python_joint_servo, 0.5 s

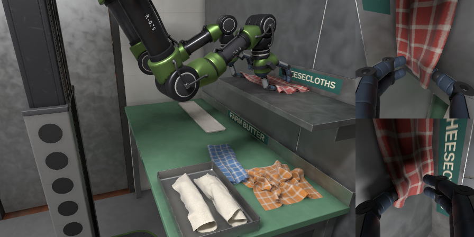R joints -12 21 100 -2 -112 11, 677 -118 1162, 75 0 -66, 66 0 75, 28, tips 0 -23 145, 12 22 146, -12 22 147. L joints -13 21 99 -2 -112 12, 677 112 1163, 75 1 -66, -66 0 -75, 28, tips 0 23 145, 12 -22 147, -12 -22 146. Torso joints 818. Base. Camera 42 -835 1393, 28 88 -39, 95 -31 -1
right.servo_j([-0.215, 0.363, 1.741, -0.038, -1.950, 0.198])
right.gripper.move(0.028)
right.move_thumb(0.000, -0.023, 0.145)
right.move_index(0.012, 0.022, 0.146)
right.move_middle(-0.012, 0.022, 0.147)
left.servo_j([-0.229, 0.367, 1.735, -0.042, -1.949, 0.215])
left.gripper.move(0.028)
left.move_thumb(0.000, 0.023, 0.145)
left.move_index(0.012, -0.022, 0.147)
left.move_middle(-0.012, -0.022, 0.146)
torso.move(0.818)
base.move(0.000, 0.000, 0.000)

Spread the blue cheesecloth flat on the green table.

right.servo_j([-0.153, 0.300, 1.831, -0.031, -1.960, 0.137])
right.gripper.move(0.030)
right.move_thumb(0.000, -0.024, 0.146)
left.servo_j([-0.168, 0.304, 1.827, -0.037, -1.966, 0.156])
left.gripper.move(0.030)
left.move_index(0.012, -0.023, 0.147)
left.move_middle(-0.012, -0.023, 0.146)
